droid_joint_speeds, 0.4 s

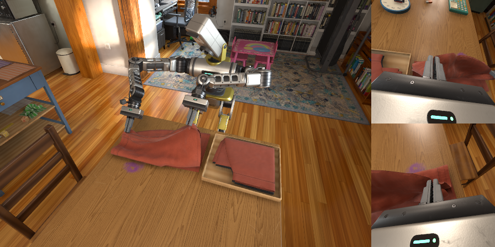R joints 103 59 -107 95 62 -47 50, 619 -319 115, 74 0 -67, 1 -100 0, 4. L joints 115 17 -100 89 65 -69 75, 596 17 240, 78 -6 -62, -8 -100 0, 4. Torso joints 234. Base. Camera 1259 226 840, -71 -24 -66, -32 95 0

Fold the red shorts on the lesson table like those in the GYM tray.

[0.01, 0.01, 0.00, 0.01, -0.01, -0.01, 0.01, 0.97, 0.01, 0.01, 0.00, 0.02, 0.00, -0.01, 0.01, 1.00, 0.000, -0.007, 0.000, -0.002]
